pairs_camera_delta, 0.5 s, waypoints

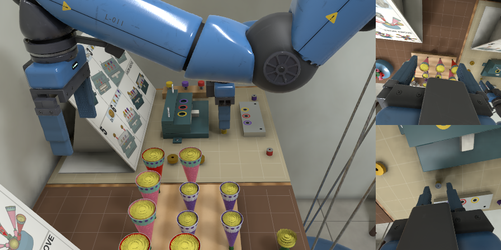R 98 -15 957, 6 84 54, 4 -55 84, 38. L -180 4 565, 5 84 55, 12 -55 83, 94. Base. Camera 1343, -5 -84 -55

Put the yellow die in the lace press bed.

R: position x=+0 y=+10 z=+6 rotation rx=-0.1 ry=+0.0 rz=+0.0 grip=-5 | L: position x=+0 y=+0 z=+0
